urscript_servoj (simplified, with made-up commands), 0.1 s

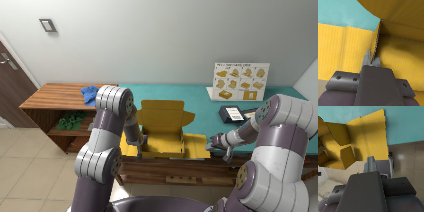R joints 28 21 27 111 56 34 -75, 401 -252 878, 23 41 -88, -1 -91 -42, 0. L joints -12 48 -5 133 13 -25 -2, 469 123 821, 49 -1 -87, -1 -100 0, 7. Torso joints 661. Base. Camera 23 0 1542, 72 2 -69, 3 -100 0
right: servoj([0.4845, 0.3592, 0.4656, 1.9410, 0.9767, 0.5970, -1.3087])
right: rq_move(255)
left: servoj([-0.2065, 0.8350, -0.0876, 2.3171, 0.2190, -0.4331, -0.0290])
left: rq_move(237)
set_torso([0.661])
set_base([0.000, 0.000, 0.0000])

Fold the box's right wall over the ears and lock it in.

right: servoj([0.4780, 0.3625, 0.4584, 1.9414, 0.9627, 0.5915, -1.2888])
left: servoj([-0.2072, 0.8524, -0.0782, 2.3137, 0.2053, -0.4590, -0.0115])
left: rq_move(255)
set_base([0.000, 0.000, -0.0002])
